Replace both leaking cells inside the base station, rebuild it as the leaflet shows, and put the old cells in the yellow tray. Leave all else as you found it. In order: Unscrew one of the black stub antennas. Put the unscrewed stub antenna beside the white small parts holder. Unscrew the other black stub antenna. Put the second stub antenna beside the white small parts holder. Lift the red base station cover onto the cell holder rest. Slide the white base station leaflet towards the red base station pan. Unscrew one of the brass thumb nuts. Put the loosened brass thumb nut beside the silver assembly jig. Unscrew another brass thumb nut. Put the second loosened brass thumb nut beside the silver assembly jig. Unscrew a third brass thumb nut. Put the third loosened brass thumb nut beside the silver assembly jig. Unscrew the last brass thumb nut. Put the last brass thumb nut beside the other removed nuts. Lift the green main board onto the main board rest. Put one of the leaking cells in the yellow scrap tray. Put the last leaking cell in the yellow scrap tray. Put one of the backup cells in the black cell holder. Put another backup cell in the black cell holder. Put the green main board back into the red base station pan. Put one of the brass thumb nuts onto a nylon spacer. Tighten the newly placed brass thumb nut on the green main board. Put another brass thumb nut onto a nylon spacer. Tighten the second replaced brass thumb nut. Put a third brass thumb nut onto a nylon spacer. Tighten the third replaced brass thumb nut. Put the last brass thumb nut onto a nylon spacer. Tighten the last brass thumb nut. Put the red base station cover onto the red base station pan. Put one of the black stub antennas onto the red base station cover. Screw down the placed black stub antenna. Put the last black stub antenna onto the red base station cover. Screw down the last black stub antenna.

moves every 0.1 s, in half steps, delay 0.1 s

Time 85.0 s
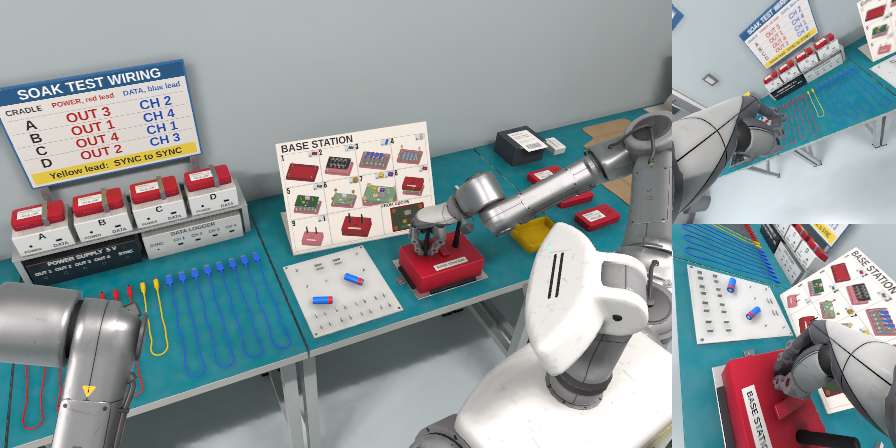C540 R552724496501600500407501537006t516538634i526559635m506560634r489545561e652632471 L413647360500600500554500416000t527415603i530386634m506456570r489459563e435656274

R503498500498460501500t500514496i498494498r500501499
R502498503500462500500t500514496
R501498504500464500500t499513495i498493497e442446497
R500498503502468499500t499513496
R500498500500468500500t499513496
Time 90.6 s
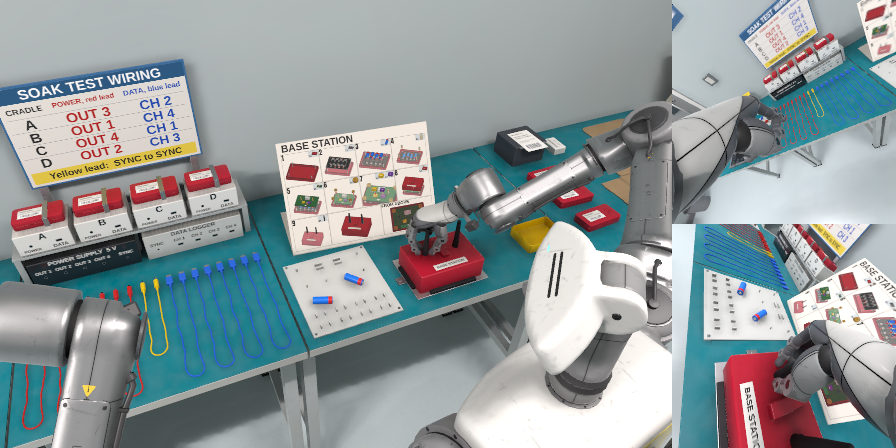C540 R552724497501600500409501542017t516534634i526567635m507568635r489543571e651631471 L413647360500600500554500416000t527415603i530386634m506456570r489459563e435656274

R503498500501604502500
R501496502501612502500e451528525
R499498498503614500500
R499500496502614499500e396500530
R500498497500594497500
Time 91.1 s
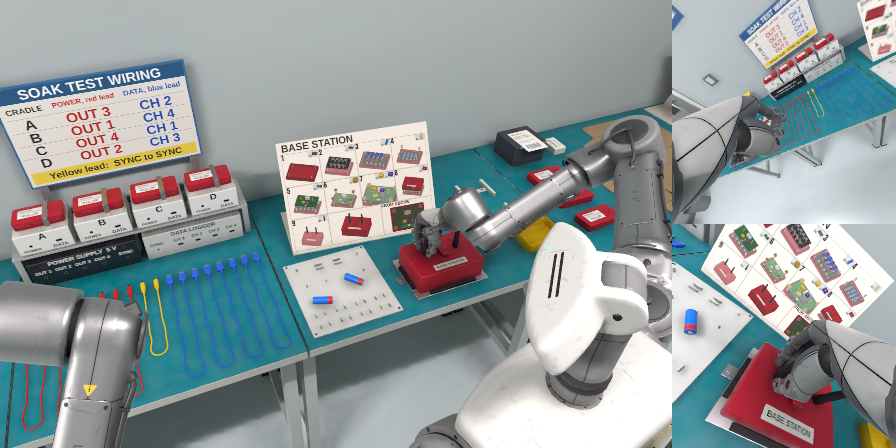C540 R552724497499600499484501599017t516534634i526567635m507568635r489543571e640638477 L413647360500600500554500416000t527415603i530386634m506456570r489459563e435656274

R502496499502564496500
R503498498502536496500
hold
hold
hold
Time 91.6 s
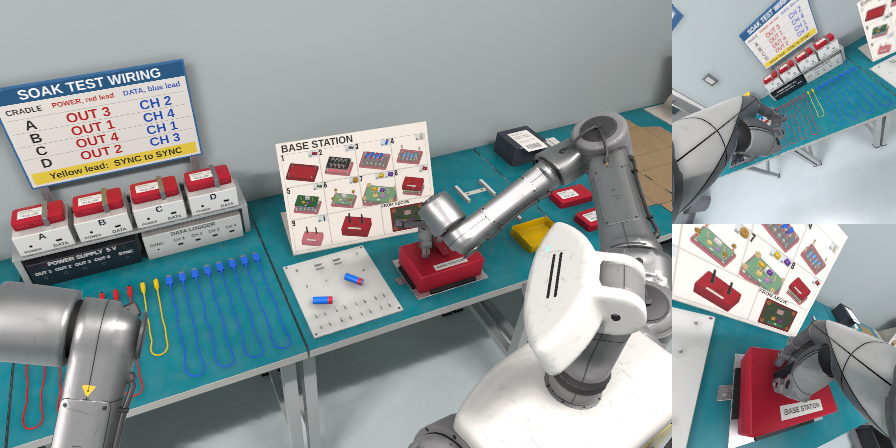C540 R552723497500600500516500599017t516534634i526567635m507568635r489543571e631638479 L413647360500600500554500416000t527415603i530386634m506456570r489459563e435656274

Rt500499500
Rt500502500i500497500m500497500
Rt500503500i500496500m500496500
Ri499496500m500496500
Rt500498500i499495500m500496500
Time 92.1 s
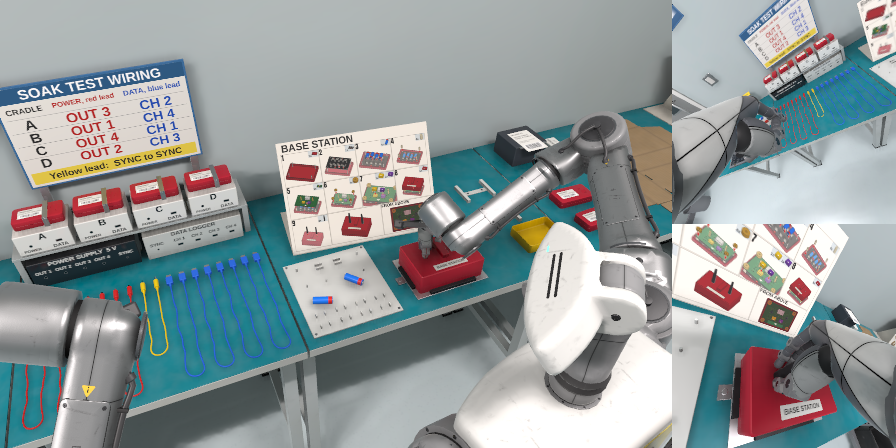C540 R552723497500600500516500599012t516536634i526564635m507564635r489543571e630638479 L413647360500600500554500416000t527415603i530386634m506456570r489459563e435656274

Ri500496500m500496500
R503500500500498500500m500495500
Rt500504499i500499499m500499499
R503498498500496500500t501510498i499497498m499497498r500501498
R502498496500488500500t501516496i498494498m499495497r500500497
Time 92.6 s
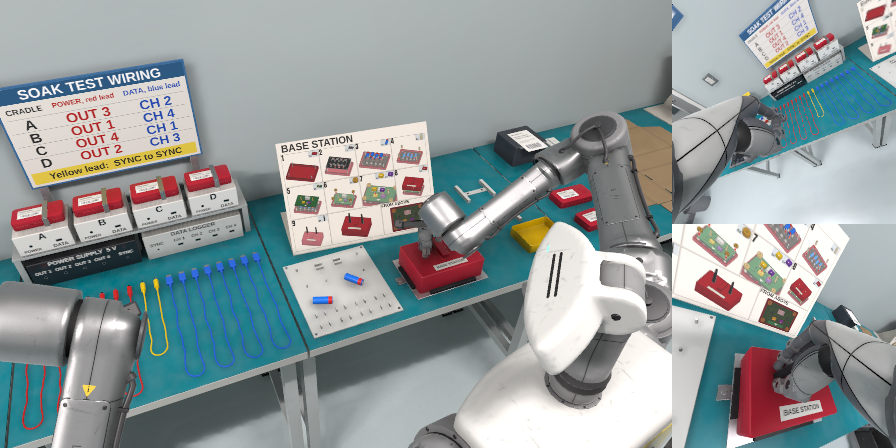C540 R552723497501600500514500599009t516536634i526561635m507561635r489543570e631638479 L413647360500600500554500416000t527415603i530386634m506456570r489459563e435656274

R502498499500476500500t501514496i498493498m499494497r500500497
R503498500498456501500t500508498i499495498m500495498r500500497e542498493
R503498500498434501500t500507498i499495498r500500497
R504498499498412501500t500508497r500500497
R504498499500396503500t500510497i499495498m500495498r500501497e585496472
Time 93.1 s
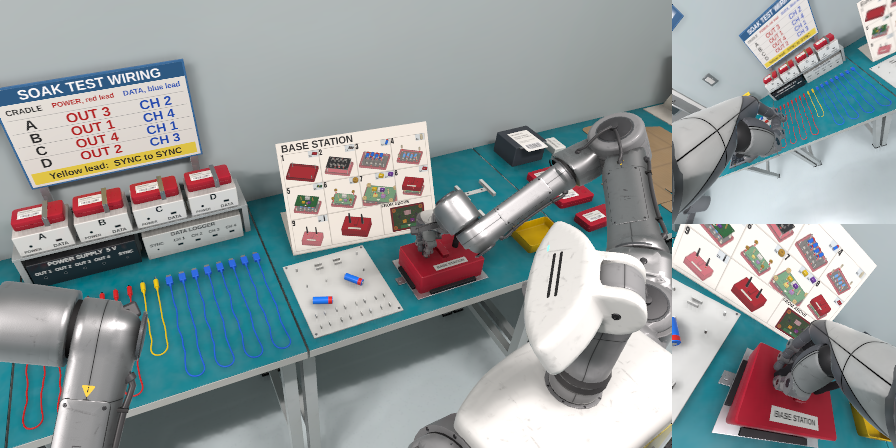C540 R552723497501600500467501595007t516537633i525560635m506561635r489544565e643638477 L413647360500600500554500416000t527415603i530386634m506456570r489459563e435656274

R504498499500388503500t500512496i499494498m500494497r500501497
R504498499500390503500t500512496r500501497
R503498500500416503500t500512496
R503498500500444503500t499511496r500501498
R502498499498458501500t499512497e479462496
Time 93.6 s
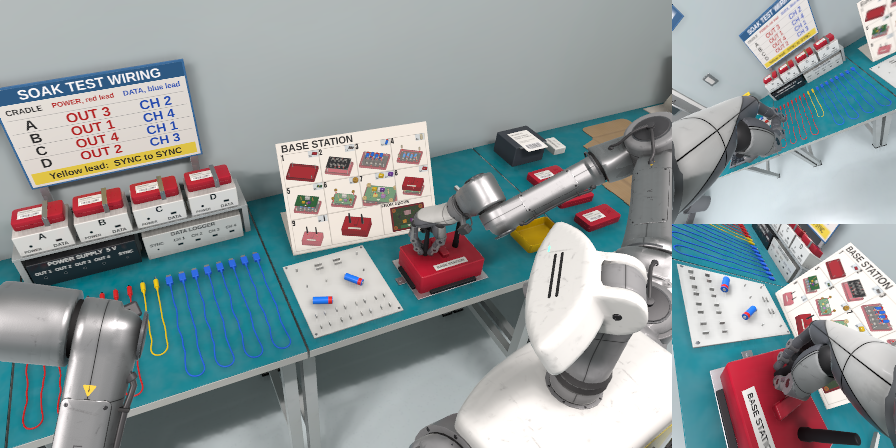C540 R552723497501600501409500541006t517538633i526560635m507561634r489545561e653633471 L413647360500600500554500416000t527415603i530386634m506456570r489459563e435656274

R502498499498460501500t499511497r500502499
R502500499498460501500t499512497
R502498503500464500500t499512496e432432494
R502498503502470499500t499512496
R500500500502472499500t499512496e488506507
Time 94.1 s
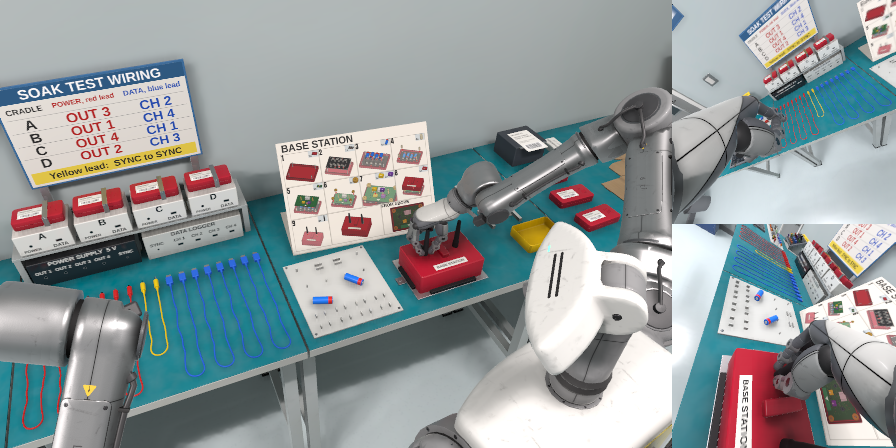C540 R552723497500600500400500509006t517538634i526560635m507560634r489547560e642619470 L412647359500600500554500416000t527415603i530386634m506456570r489459563e435656274

R502498499502472499500t499512496i498493498
R502498499499472498500t499513496m500496498
R502498499499472498500t499512496
R502498499499474498500t498512496
R502498499500474500500t498512496
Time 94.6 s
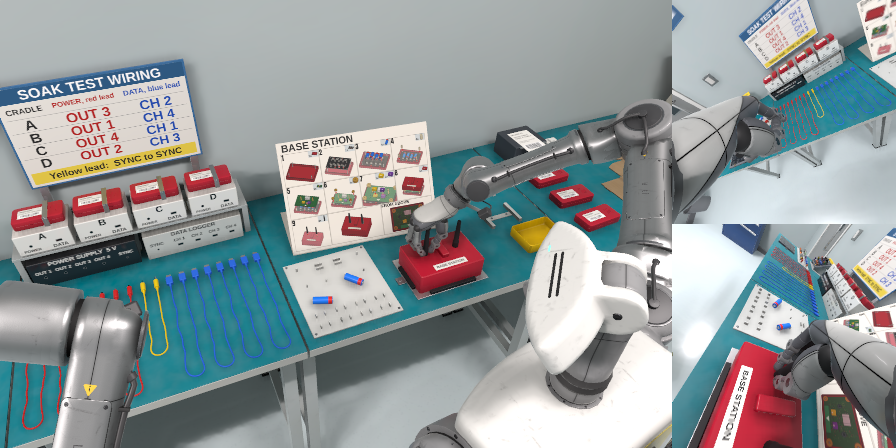C540 R552723497500600501401500487006t516538634i525560635m507560634r489547560e646628472 L413647360500600500554500416000t527415603i530386634m506456570r489459563e435656274

R502500499500470500500t498512496
R503500500500444500500t498513495
R503500500499412498500t498513495e455560530
R502500499497392500500t498512496
R502498499499386498500t498511496e408548531
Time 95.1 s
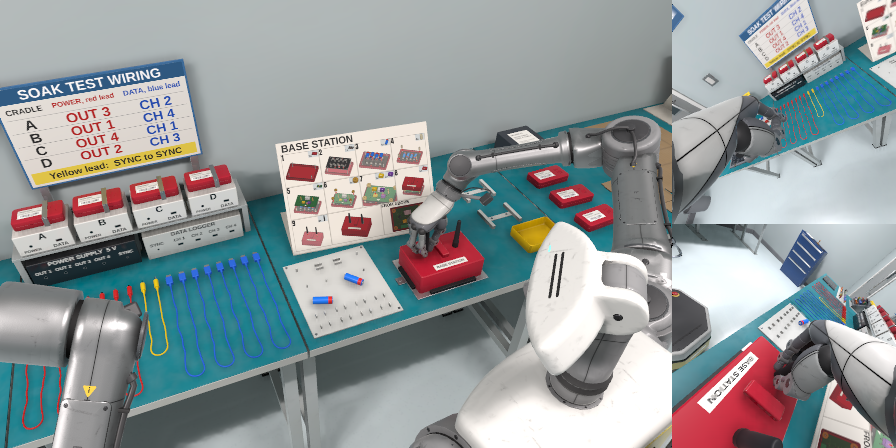C540 R552723497499600501427500431006t517538633i525560635m507560634r489547560e640642478 L413647360500600500554500416000t527415603i530386634m506456570r489459563e435656274

R502498499499384498500t498512496
R502498499499384498500t497512496e391532519
R502500499500386497500t497512496
R502500499502386496500t497512496e402516505
R502500499502386496500t497512496e413506499
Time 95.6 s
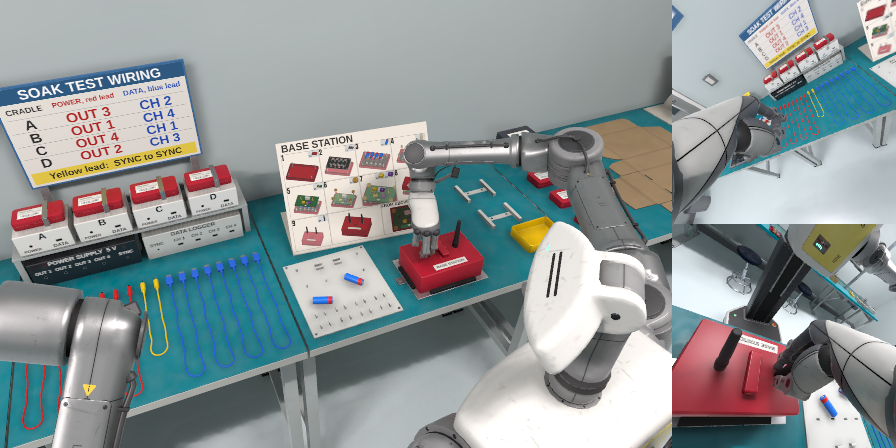C540 R552723497498600500510500401006t517538633i525560635m507560634r489547560e621648482 L413647360500600500554500416000t527415603i530386634m506456570r489459563e435656274

R502498499500386497500t497512496e424496496
R503498498500402497500t497512496
R503498498502426496500t497512496
R502500499503456498500t497512496
Rt497512496
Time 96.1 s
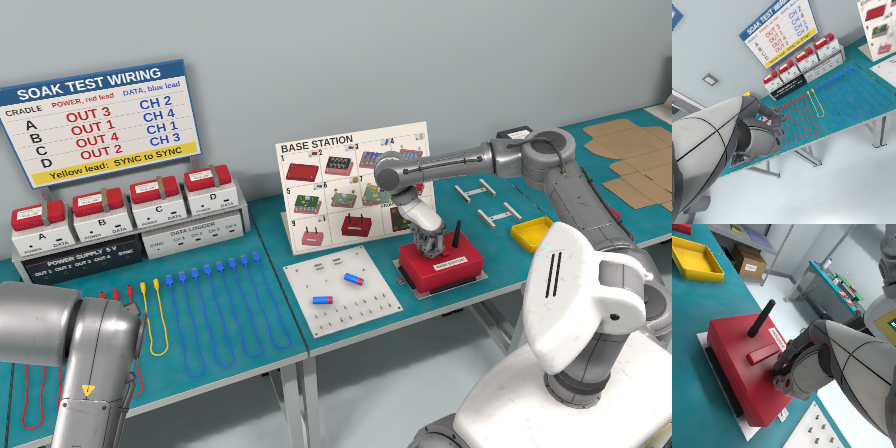C540 R552723497499600499582500443006t517538633i525560635m507560634r489547560e606648482 L413647360500600500554500416000t527415603i530386634m506456570r489459563e435656274

Rt496512496i499493497
Rt496512496m499496499
R504498499t496512496
R504492499t496511496
R504484499t496511496
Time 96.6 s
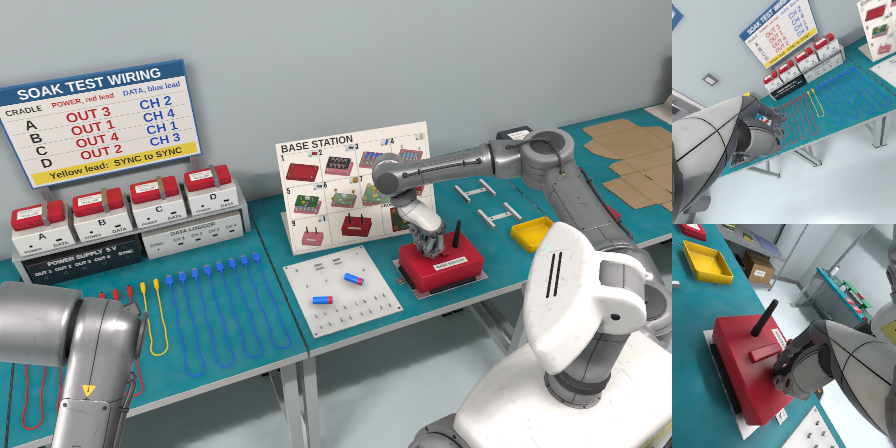C540 R552723497500600500583500444006t517538633i526560635m506561635r489547560e606647482 L413647360500600500554500416000t527415603i530386634m506456570r489459563e435656274

R504484499t496511496
Rt495507498i498496498m501497498
Rt495506498
Rt495507498m500497499
Rt495507498
